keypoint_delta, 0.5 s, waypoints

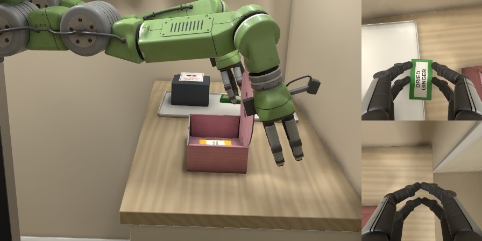R 217 374 861, 34 94 -1, -3 0 -100, 0, tips 18 -8 146, 18 5 146, -18 6 146, -18 -7 146. L 184 397 1353, 38 92 -7, -19 0 -98, 37, tips 18 27 147, 18 -26 147, -18 -32 147, -18 29 147. Base. Camera 481, 1 34 94, 100 -3 0

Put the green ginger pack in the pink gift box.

R500500500t500503500i500497498m500496498r500504498 L429476403508501507492502518t500500500i500500500m500517496r500486497 B500500500
